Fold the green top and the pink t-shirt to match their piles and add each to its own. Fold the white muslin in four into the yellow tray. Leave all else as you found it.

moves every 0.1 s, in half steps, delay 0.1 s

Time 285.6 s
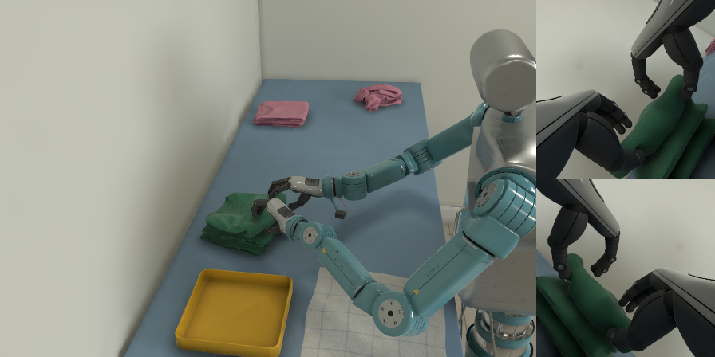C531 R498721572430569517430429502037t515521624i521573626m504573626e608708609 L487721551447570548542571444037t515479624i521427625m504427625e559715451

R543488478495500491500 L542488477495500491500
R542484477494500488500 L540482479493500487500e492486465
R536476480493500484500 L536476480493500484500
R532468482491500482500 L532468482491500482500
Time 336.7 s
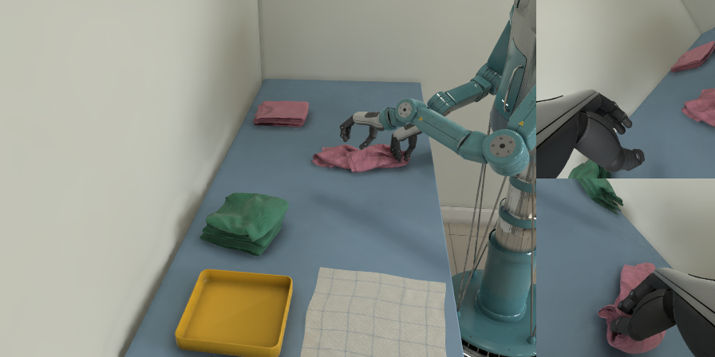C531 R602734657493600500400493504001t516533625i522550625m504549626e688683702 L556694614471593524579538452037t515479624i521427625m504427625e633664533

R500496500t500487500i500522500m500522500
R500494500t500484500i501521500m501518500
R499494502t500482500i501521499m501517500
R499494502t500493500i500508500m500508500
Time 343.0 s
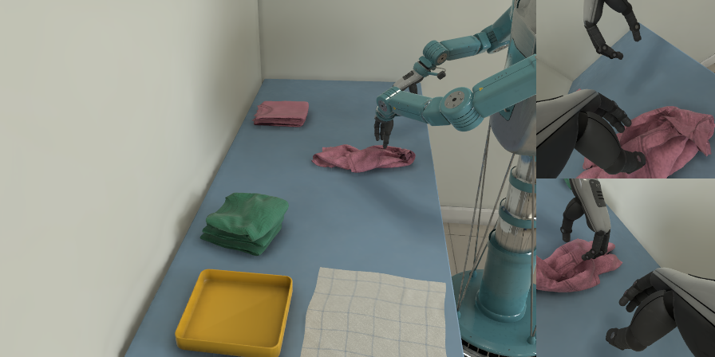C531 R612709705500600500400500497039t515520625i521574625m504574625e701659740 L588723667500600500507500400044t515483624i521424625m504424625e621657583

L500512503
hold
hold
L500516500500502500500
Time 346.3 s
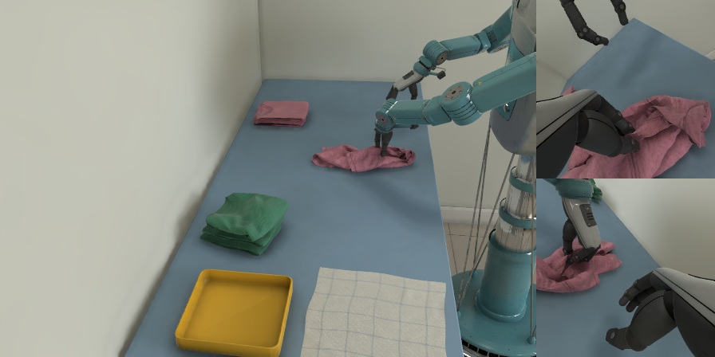C531 R612709705500600500400500497039t515520625i521574625m504574625e701659740 L588733667500600500506500400000t514463625i521451625m505451626e623656589

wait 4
Lt505462481
hold
hold
Lm500513492
hold
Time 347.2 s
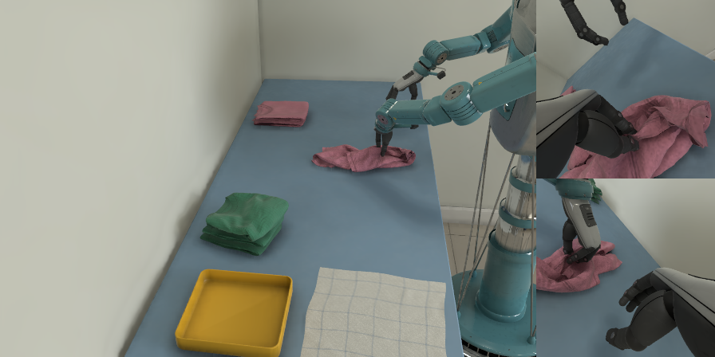C531 R612709705500600500400500497039t515520625i521574625m504574625e701659740 L588733667500600500506500400000t515462625i522451625m505451626e623656589

hold
hold
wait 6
L500492500
L500482500
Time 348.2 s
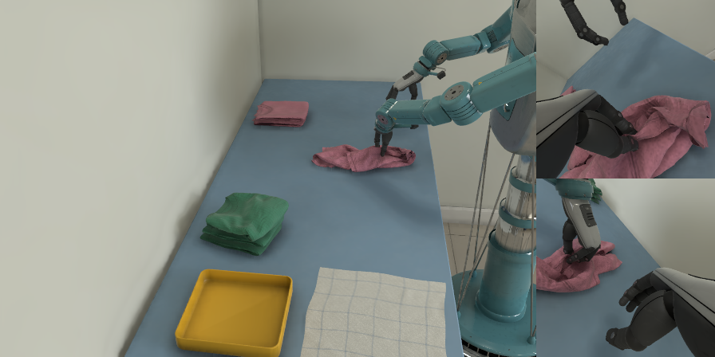C531 R612709705500600500400500497039t515520625i521574625m504574625e701659740 L588732667500600500506500400000t514462625i522451625m503452626e623656588

L500474497
L501470496
L501466493500496500500
L502462488500492500500
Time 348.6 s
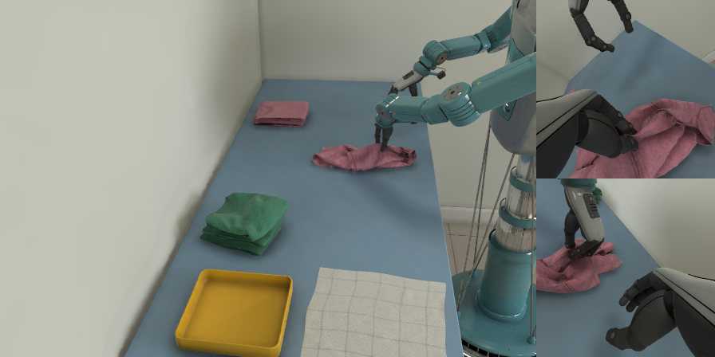C531 R612709705500600500400500497039t515520625i521574625m504574625e701659740 L588726667500600500507500400000t514462625i522451625m503452626e619654583

L500464477500484500500
L502468468500476500500
L503470461500472500500
L503474458500472497500
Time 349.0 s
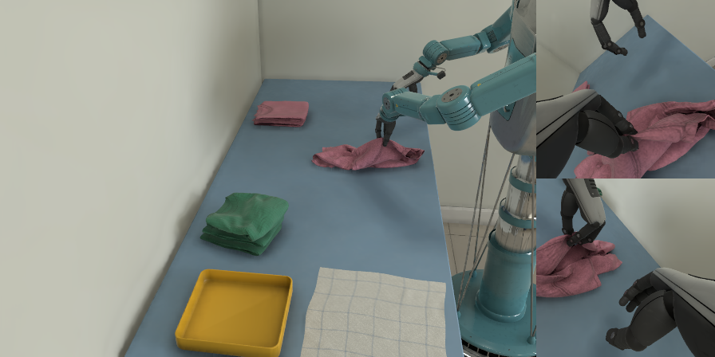C531 R612709705500600500400500497039t515520625i521574625m504574625e701659740 L589718659499600500524500403000t514462625i522451625m503452626e615652571

L502480456500472497500e494496444
L502484456500472500500m502513493e497500446
L504488457500472500500
L504494460500470500500
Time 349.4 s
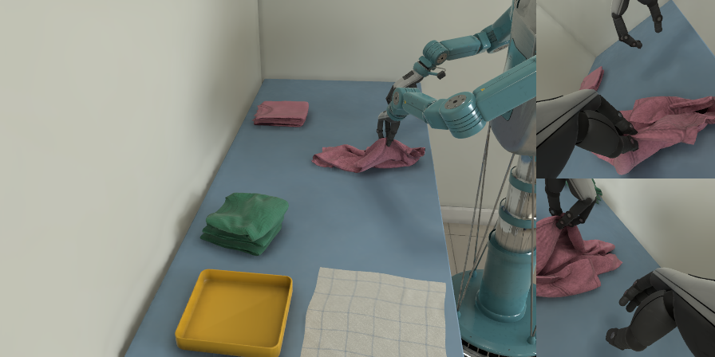C531 R612709705500600500400500497039t515520625i521574625m504574625e701659740 L589715651500600500541500409000t514462625i522451625m504451626e615653560

L503494461500468500500
L502496463500468500500
L503496464500468500500
L505498465500470500500
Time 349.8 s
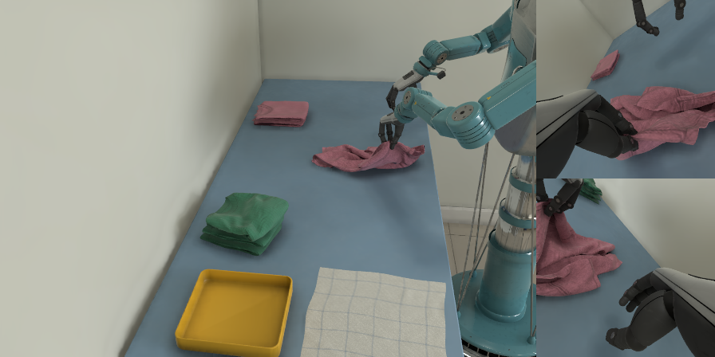C531 R612709705500600500400500497039t515520625i521574625m504574625e701659740 L590714642500600500563501422000t514461625i522451625m504451626e618656553

L504498467500470500500
L504498470498472499500
L503500474498476499500
L504500480500480500500
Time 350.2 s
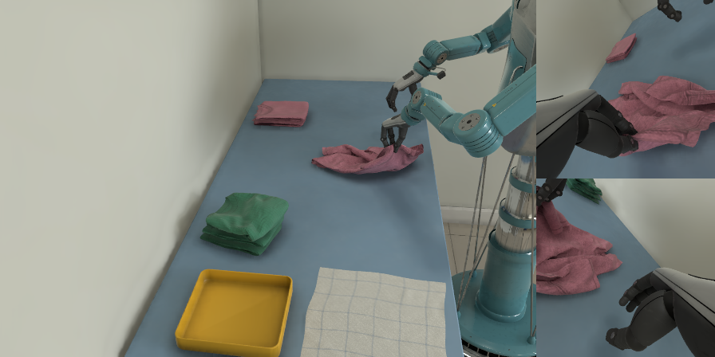C531 R612709705500600500400500497039t515520625i521574625m504574625e701659740 L591714637500600500575500434000t514461625i522451625m504451626e621659549

L504500483500482500500
L501500486500486500500
L501500493500492500500
hold
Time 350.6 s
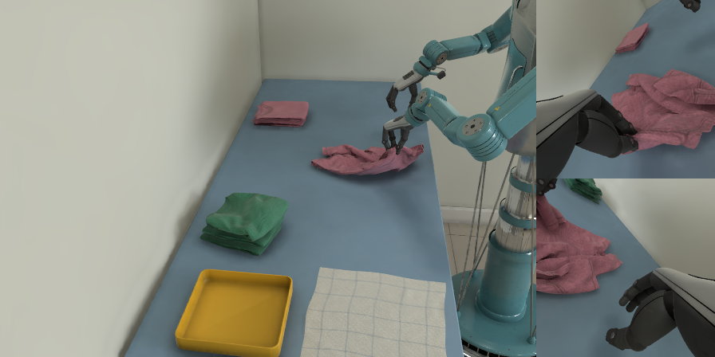C531 R612709705500600500400500497039t515520625i521574625m504574625e701659740 L591714634500600500581500442000t514461625i522451625m504451626e623661547

hold
L500500500
hold
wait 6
R499500494500494500500t500499500i500501500
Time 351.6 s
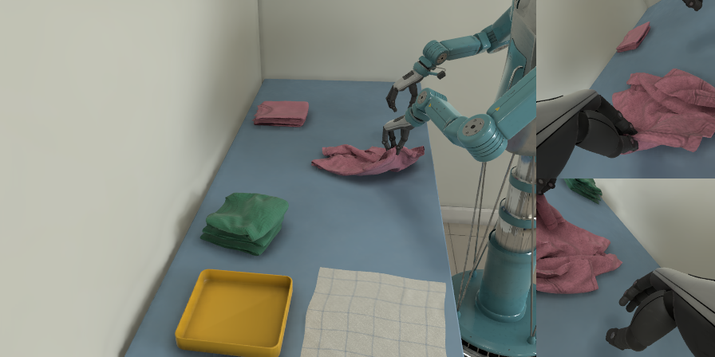C531 R612709705500600500400500497039t515520625i521574625m504574625e701659740 L591714634500600500581500442000t514461625i522451625m504451626e623661547

R497502487500488500500
R494504482500484500500
R493504477500482500500
R491506472500478500500
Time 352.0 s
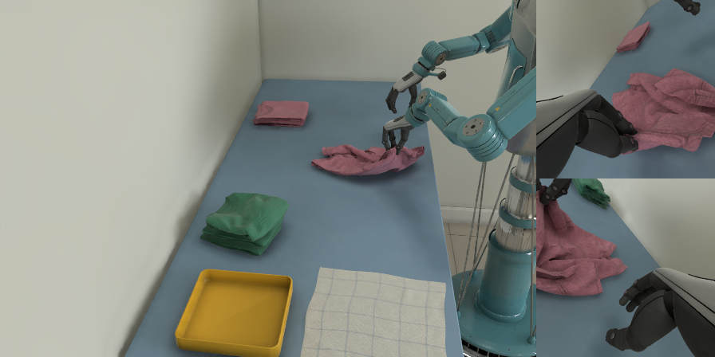C531 R611710702500600500401500487041t515519625i521574625m504574625e699659740 L591714634500600500581500442000t514461625i522451625m504451626e623661547

R491506470500474500500
R491508467500470500500
R490510464500468500500
R490510461500468500500
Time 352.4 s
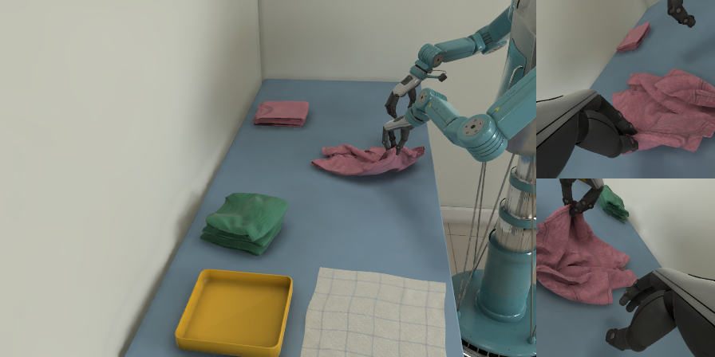C531 R609711695500600500406500467041t515519625i521574625m504574625e694660739 L591714634500600500581500442000t514461625i522451625m504451626e623661547

R489510463500468500500
R489512463500468500500
R490512461497468500500
R491512460497468500500
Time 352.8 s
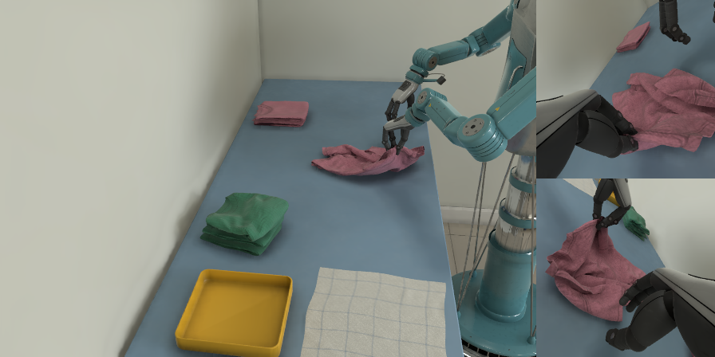C531 R607714687500600500416500446041t515519625i521574625m504574625e688661737 L591714634500600500581500442000t514461625i522451625m504451626e623661547

R491512460500468500500
R490512458500468500500
R491512457500468500500
R491514460500468500500
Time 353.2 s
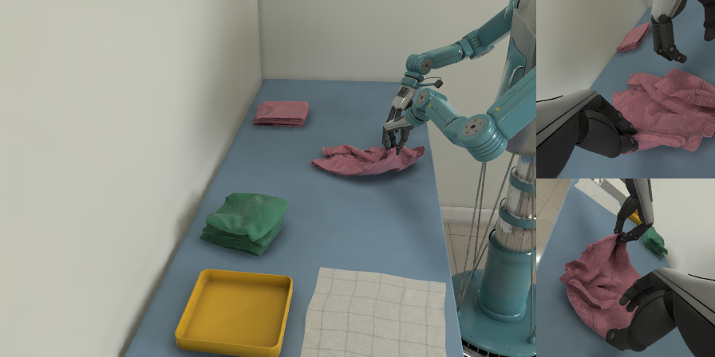C531 R605717677500600500433500426041t515519625i521574625m504574625e681663734 L591714634500600500581500442000t514461625i522451625m504451626e623661547

R491516460500468500500
R492518462500468500500
R492520468500468500500
R493526474500474500500
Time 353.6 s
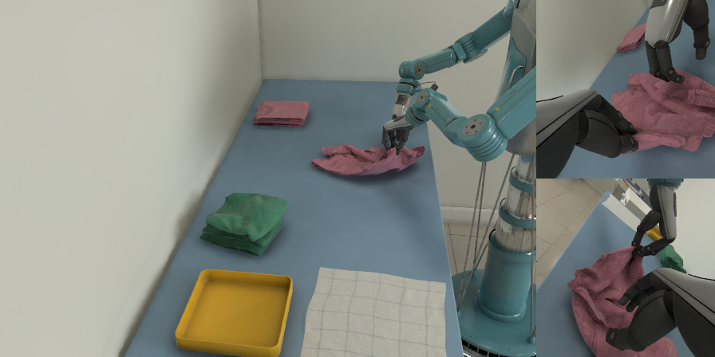C531 R603720670500600500450500414041t515519625i521574625m504574625e674664729 L591714634500600500581500442000t514461625i522451625m504451626e623661547

R495530478500480500500
R497532485500486500500
R498530490500490500500
R498528493500494500500
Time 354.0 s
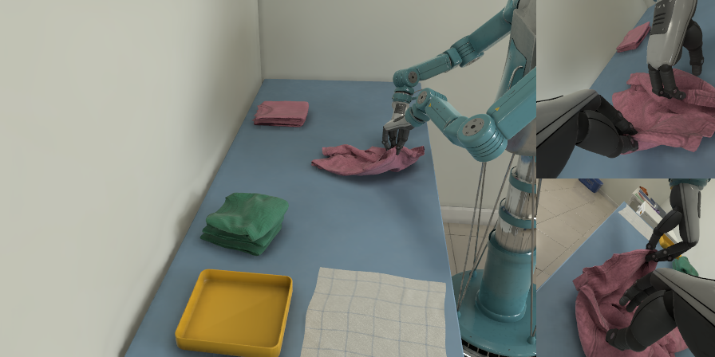C531 R602727667500600500461500408041t515519625i521574625m504574625e670666724 L591714634500600500581500442000t514461625i522451625m504451626e623661547

R498522496500496500500
R500512497
hold
R500500500
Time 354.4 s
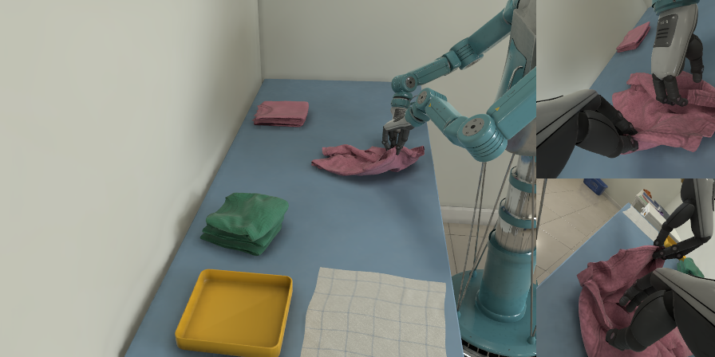C531 R602730666500600500462500408041t515519625i521574625m504574625e669667723 L591714634500600500581500442000t514461625i522451625m504451626e623661547

hold
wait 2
R500514500
R500528500
R501536498
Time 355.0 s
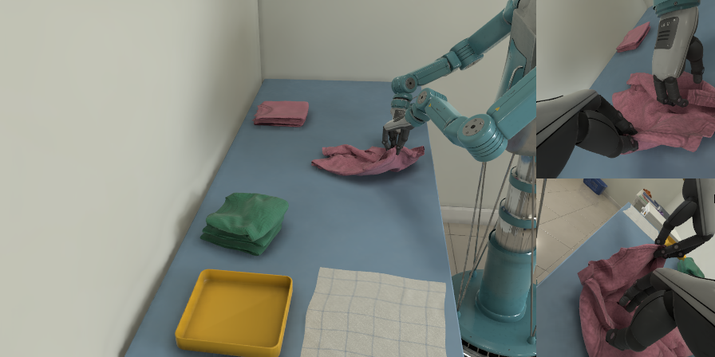C531 R602732666500600500462500408041t515519625i521574625m504574625e670668722 L591714634500600500581500442000t514461625i522451625m504451626e623661547

R500532500
R500520500
hold
hold
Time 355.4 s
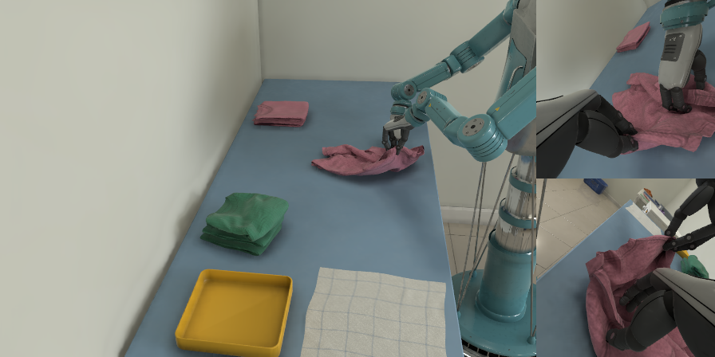C531 R602737666500600500462500408041t515519625i521574625m504574625e669669720 L591714634500600500581500442000t514461625i522451625m504451626e623661547

hold
Rt500502500i500499500m500498500
Rt500506500i500495500m500495500
Rm500495500
Rt500505500i500495500m500495500
Rt500504500i500495500m500495500
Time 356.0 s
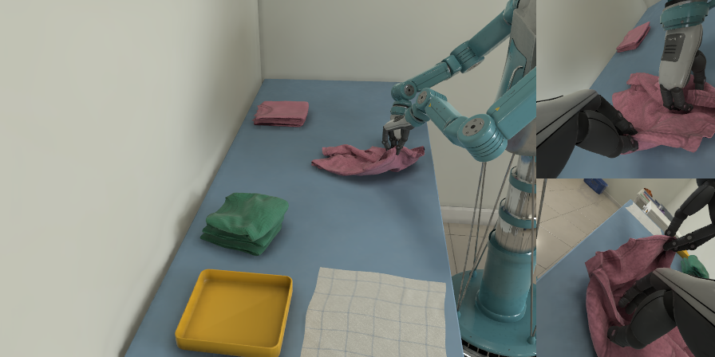C531 R602737666500600500462500408029t515525625i521569625m504568626e670669720 L591714634500600500581500442000t514461625i522451625m504451626e623661547

Rt500504500i500495500m500495500
Rt500504500i500495500m500495500
Rt500505500i500495500m500494500
Rt500505500i500495500m500494500
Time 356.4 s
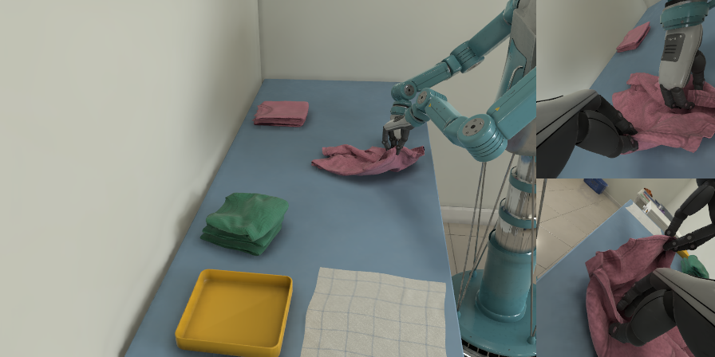C531 R602737666500600500462500408017t515530625i521563625m504562626e670669720 L591714634500600500581500442000t514461625i522451625m504451626e623661547

Rt500505500i500495500m500494500
Rt500505500i500495500m500494500
Rt500505500i500495500m500494500
Rt500505500i500495500m500494500
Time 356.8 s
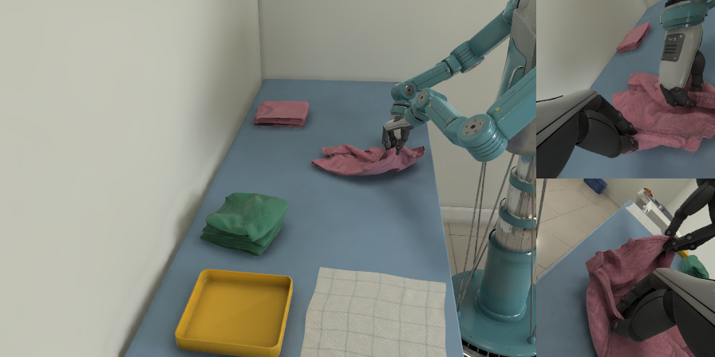C531 R602737666500600500462500408005t516536625i521557626m504554626e670669720 L591714634500600500581500442000t514461625i522451625m504451626e623661547

Rt500505500i500495500m500494500
Rt499505500i500494500m500494500
Rt500506499i500494499m500494499
Rt500508499i500493498
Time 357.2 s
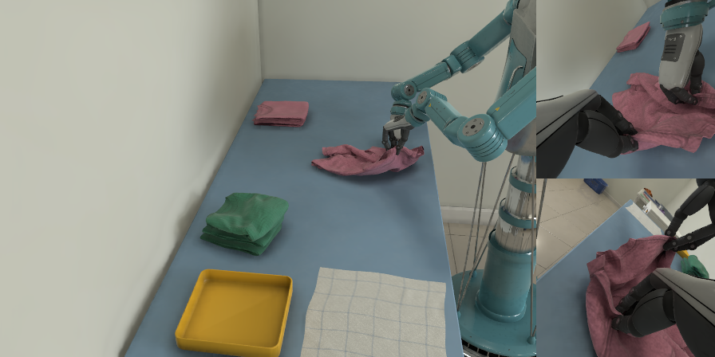C531 R602737666500600500462500408000t515537626i522552626m504550627e670669720 L591714634500600500581500442000t514461625i522451625m504451626e623661547

Rt501513496i499492497m500495497
Rt502526489i498484493m501490494
Rt504537481i497476488m502486491
Rt504538480i496475488m502486492
Ri494476488
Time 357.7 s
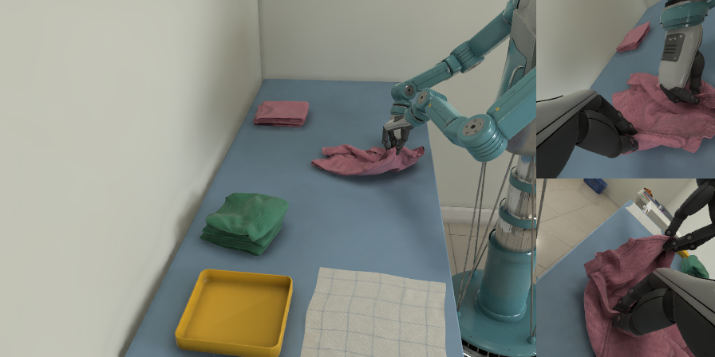C531 R602737666500600500462500408000t515540625i522552626m503547625e670669720 L591714634500600500581500442000t514461625i522451625m504451626e623661547

Ri496475487
Rt505537481
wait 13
R500492500500504500500 L500496497
R499482502500508500500 L501494496500498503500
R500474503500512500500 L499490494500496503500
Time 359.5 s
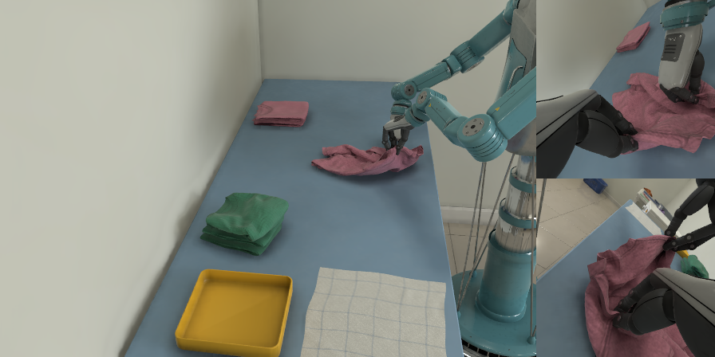C531 R602736666500600500460500408000t515540625i522552626m503547625e670669721 L591714634500600500581500442000t514461625i522451625m504451626e623661547

R500470503500514500500 L498490493502494501500
R499466504500516500500 L496488492502494501500e496492492
R497464503499518502500 L498488490502494504500
R497462503497522503500 L496484489503494505500
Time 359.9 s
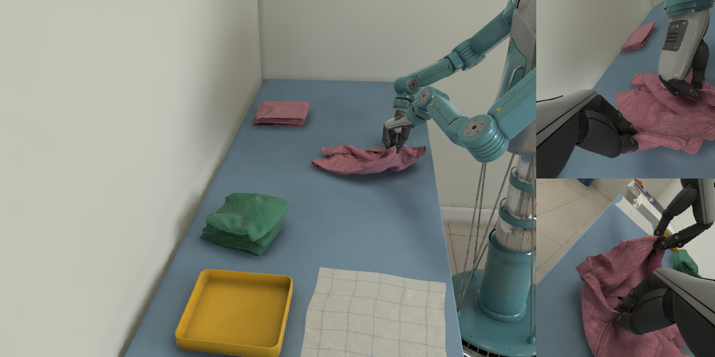C531 R602729667500600500451500413000t515540625i522552626m503547625e673667724 L591711632498600501584502445000t514461625i522451625m504451626e623660545

R497460503497524503500 L496484489503494505500
R496458505495524503500 L494480488503494505500
R495460506495526506500 L494480485503492505500
R494458508494528508500 L495478483502492507500
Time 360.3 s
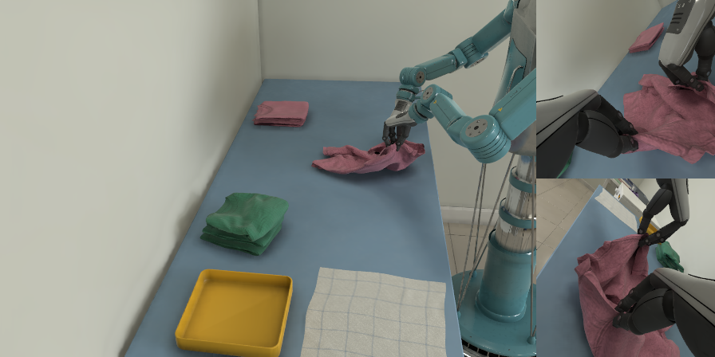C531 R601721668497600498436496423000t515540625i522552626m504546625e677667727 L589708630494600504586507449000t514461625i522451625m504451626e624660542

R494456508494530508500 L495478483502492507500
R491456508494530508500 L493476484502492507500
R491456508494532508500 L493476484504492508500
R489458507494532508500 L493474484504492508500
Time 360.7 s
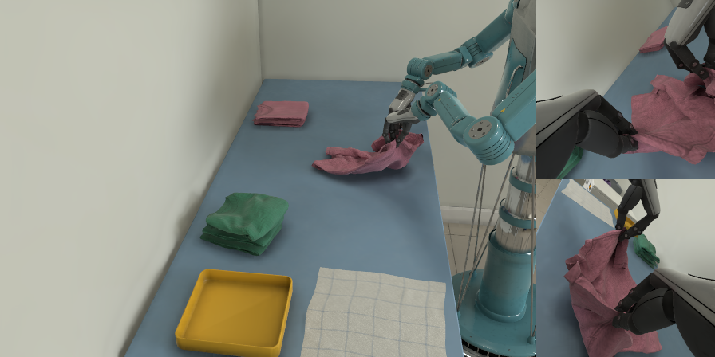C531 R599712669491599495422489439000t516540625i522552626m504546625e682668728 L588703627489599505588512454000t514461625i522451625m504451626e625659539

R491456505494530508500 L493472484504492508500
R489454504494530508500 L491470485505492507500
R489452504495530509500i496474487 L493470487505492507500
R487450503494528511500 L492466488504492508500
